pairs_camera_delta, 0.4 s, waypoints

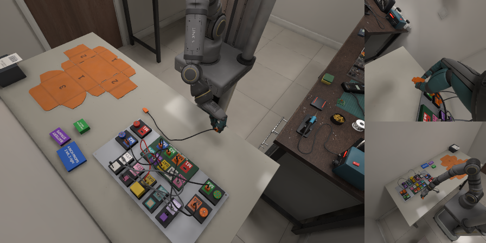R 125 26 694, 5 76 65, 70 43 -57, 5, tips 17 27 105, 13 52 106, 6 38 52. Base. Camera 696, 5 -57 -82

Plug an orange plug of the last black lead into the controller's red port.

position x=-62 y=+60 z=-18 rotation rx=-17.4 ry=-18.9 rz=+12.7 grip=-5 thumb thumb_x=+0 thumb_y=+10 thumb_z=-3 index index_x=+1 index_y=-10 index_z=-3 middle middle_x=+0 middle_y=+0 middle_z=+0 | base forward=+0 left=+0 turn_left=+0.0
